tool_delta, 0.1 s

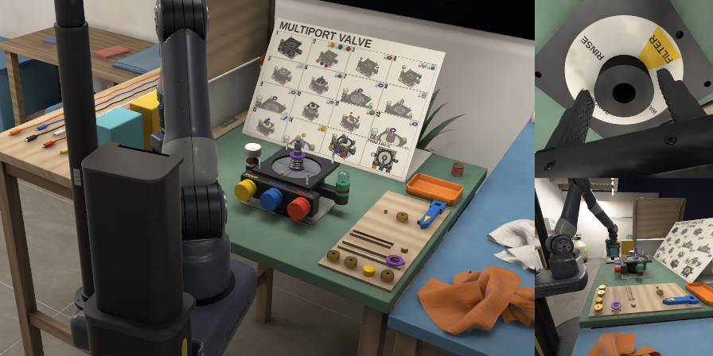R -199 827 1521, 0 100 0, -75 0 -67, 67. Base. Camera 870, 2 48 88, 100 -4 0

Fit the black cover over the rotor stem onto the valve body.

R500500514500500500500 B500500500
